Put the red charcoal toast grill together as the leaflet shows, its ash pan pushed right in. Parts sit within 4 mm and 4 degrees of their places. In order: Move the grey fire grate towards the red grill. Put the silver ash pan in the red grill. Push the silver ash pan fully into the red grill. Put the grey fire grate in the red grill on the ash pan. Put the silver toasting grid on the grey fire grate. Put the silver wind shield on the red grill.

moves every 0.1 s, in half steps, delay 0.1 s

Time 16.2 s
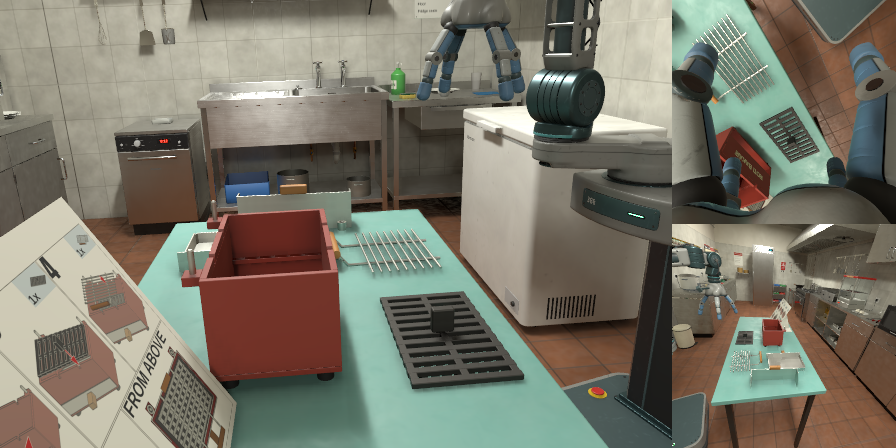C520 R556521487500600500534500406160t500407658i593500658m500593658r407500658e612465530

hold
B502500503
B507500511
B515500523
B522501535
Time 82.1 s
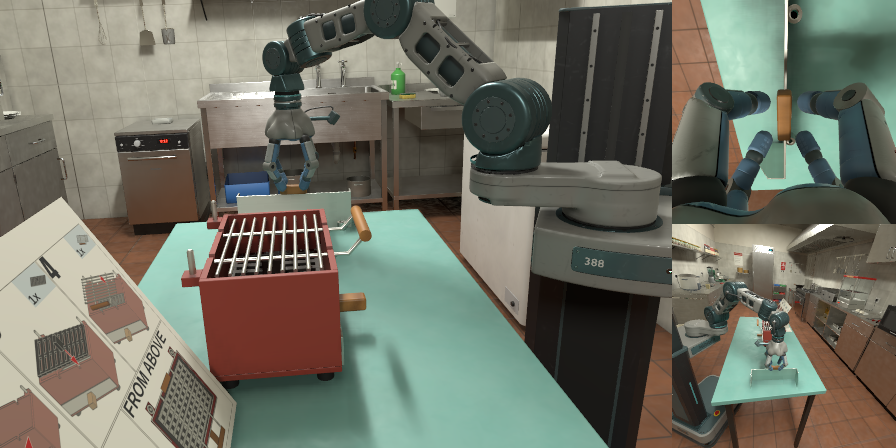C520 R471573544500600500432500427046t500467657i532500657m500532658r468500657e526488501

R499514498
hold
hold
hold
Rt500512500i488500500m500487500r512500500
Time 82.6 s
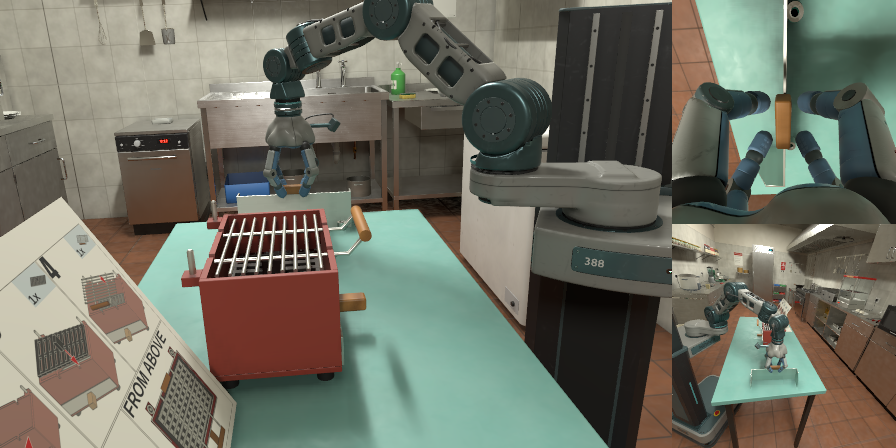C520 R471576543500600501432500427046t500467657i532500657m500532658r468500657e525489501

hold
Rt500512500i488500500m500487500r512500500
Rt500504500i491500500m500491500r509500500
Rt500510494i485500492m500484491r515500492
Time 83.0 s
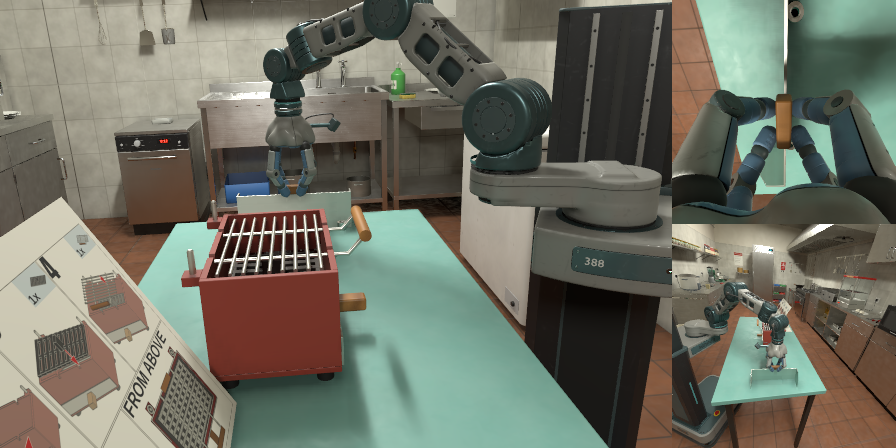C520 R471576544500600501432500427025t500478658i522500658m500522659r477500659e525489501

Rt500520488i471500481m500470480r530500480
Rt500523485i467500476m500465475r535500475
Rt500518490i474500483m500472482r528500482
Rt500517491r527500483
hold
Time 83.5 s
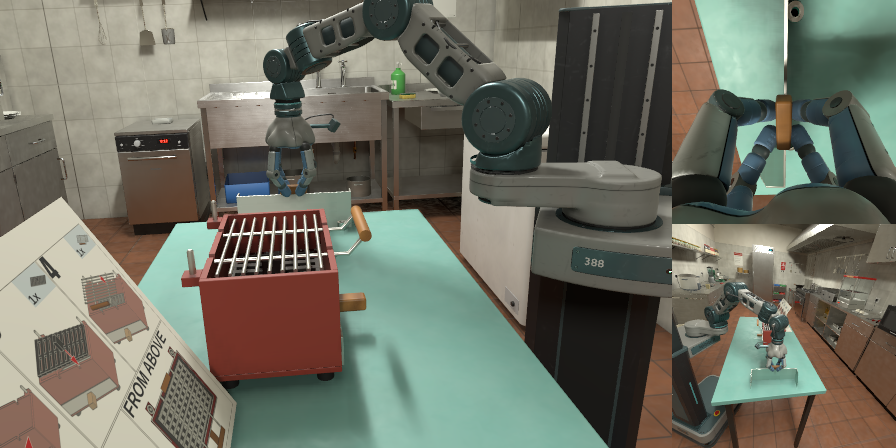C520 R471576543500600500432500427021t500480656i520500657m500520657r480500657e525489501

R501490502
R501474502
R500460500
R501452498
R500460500t500519489i471500481m500469479r531500480
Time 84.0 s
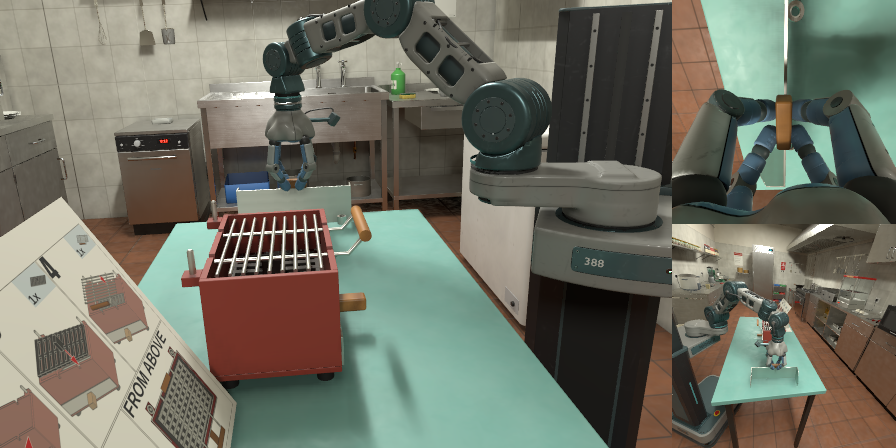C520 R471572544500600500432500427021t500480656i520500656m500520657r479500657e526488500

R500480500t500522488i467500478m500466476r534500477
Rt500524485i464500474m500463472r537500472
hold
Rr537500473
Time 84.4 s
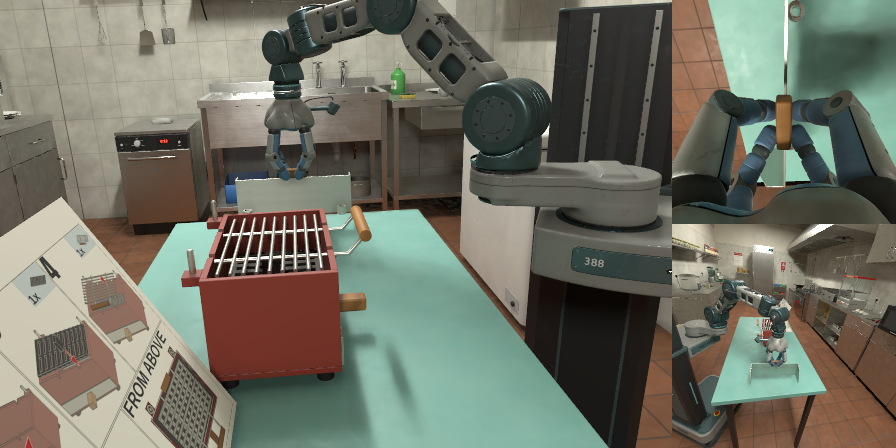C520 R471567544500600501432500427021t500480656i520500656m500519657r480500657e527486500

R499490490500504500500t500523486
R497480470500510500500
R494466439500520500500
R494454412501528502500
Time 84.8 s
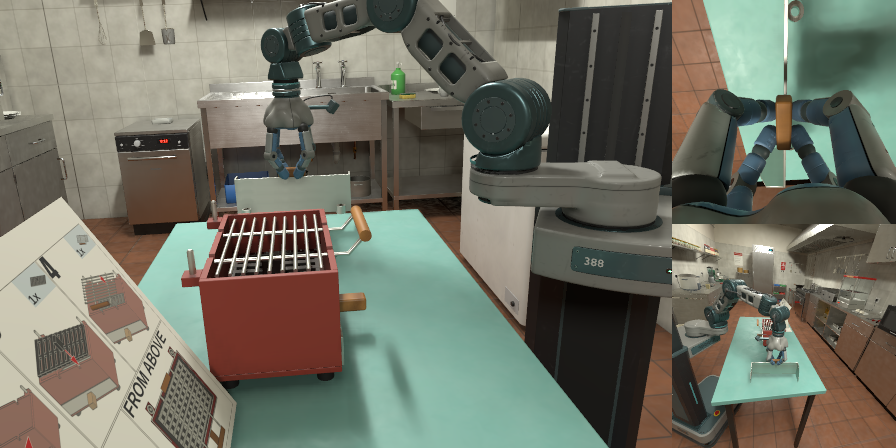C520 R471565541500600500429500429020t500480656i520500656m500519657r480500657e527485498

R491444396501534502500
R491440390500536500500
R487436391499538498500
R484434392499536496500
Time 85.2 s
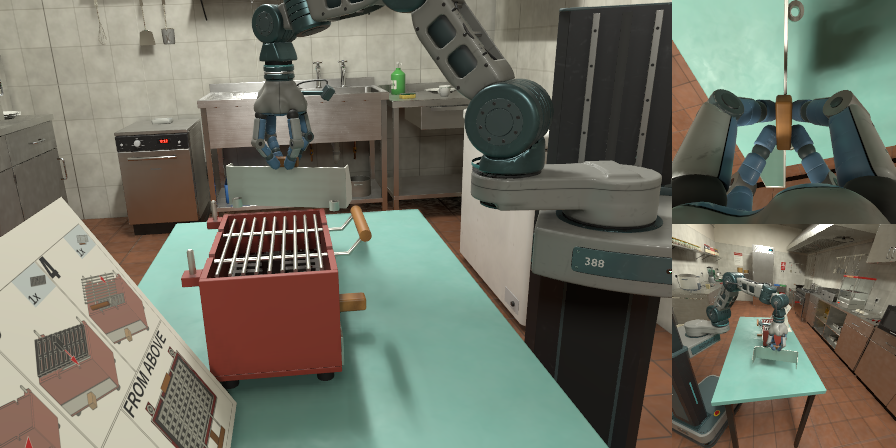C520 R469555520499600501415499448020t500480656i520500656m500519657r480500657e531478483

R481434391499536496500
R479436389497536497500
R480440387497538497500
R484444388499538498500
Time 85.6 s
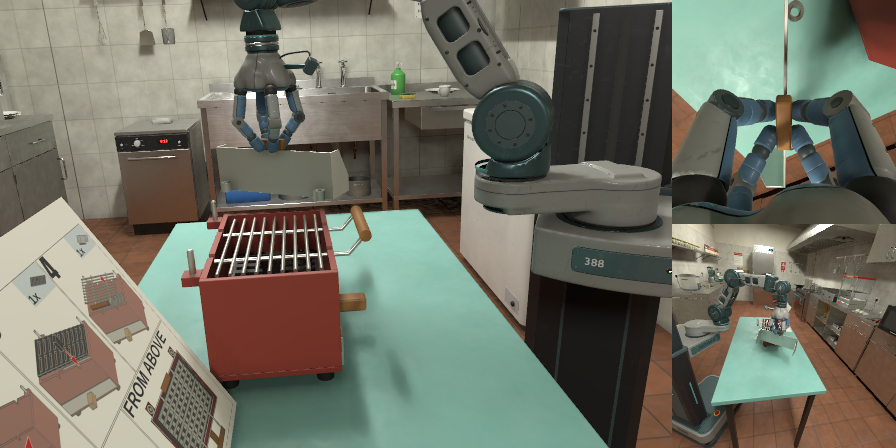C520 R465541497501600500404501472020t500480656i520500656m500519657r480500657e532475470

R488450385500540500500e504492457
R490458380501544502500e508488464
R493464381501546502500e502498445
R490468378503548503500e496514424
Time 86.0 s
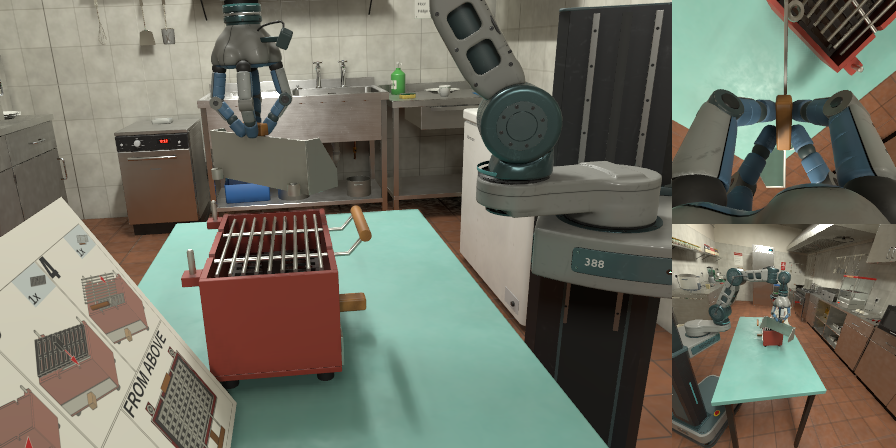C520 R462531473501600500400501502020t500480656i520500656m500519657r480500657e532473460

R486472373505550503500
R485482375502550501500
R478492381498548501500
R474502380496546499500
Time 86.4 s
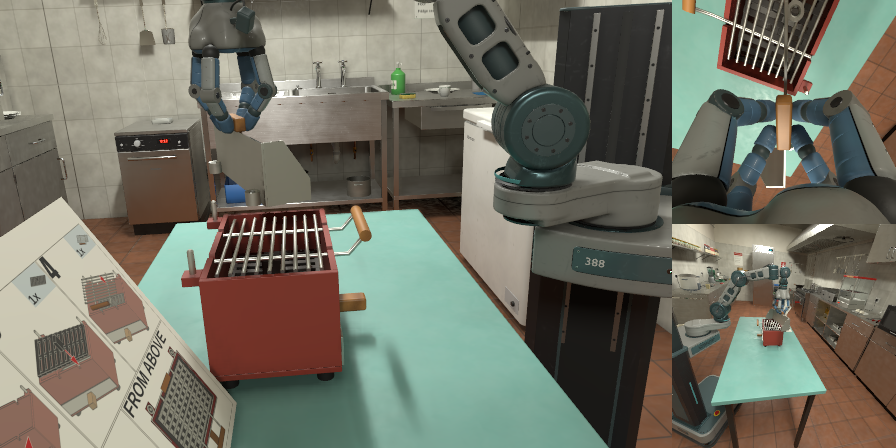C520 R459526447500600502407499537020t500480656i520500656m500519657r480500657e530477445

R478512394496538499500
R485520423498528501500
R491516457500516500500
R497506482500506500500
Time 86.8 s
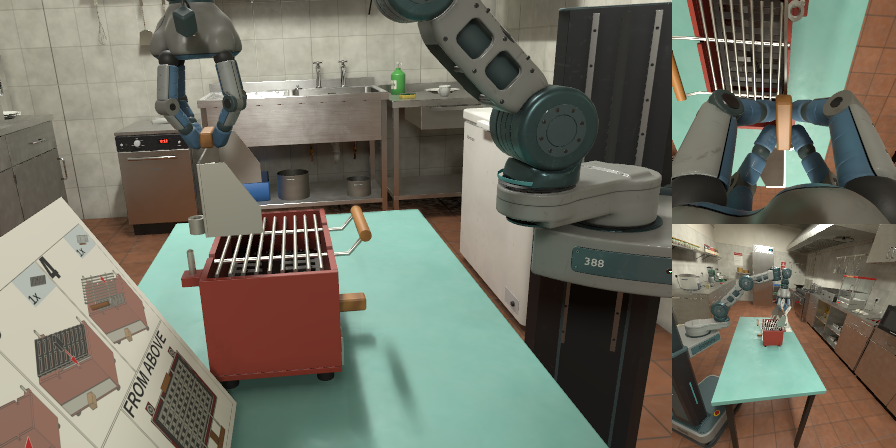C520 R455528425501600500421500562020t500480656i520500656m500519657r480500657e523484435

hold
hold
hold
R501506502
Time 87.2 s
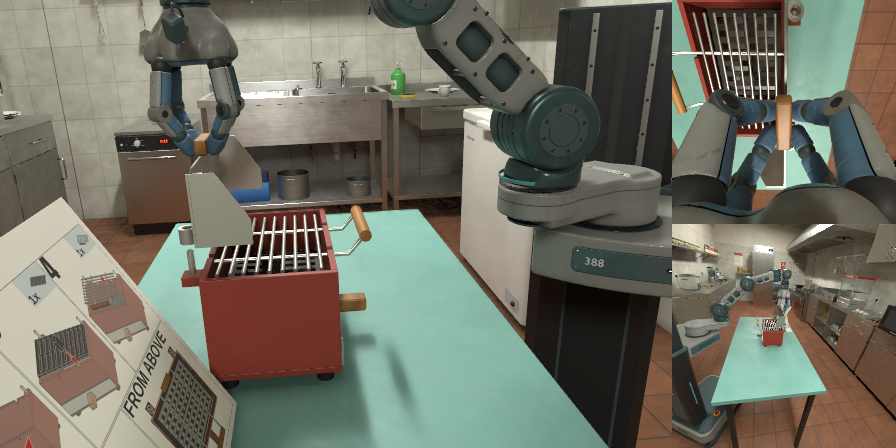C520 R454529423501600501423500564020t500480656i520500656m500519657r480500657e522485434

R501512502501500502500
R502516501t500523487i464499474m499463472r537499472
R502516499
R501520502
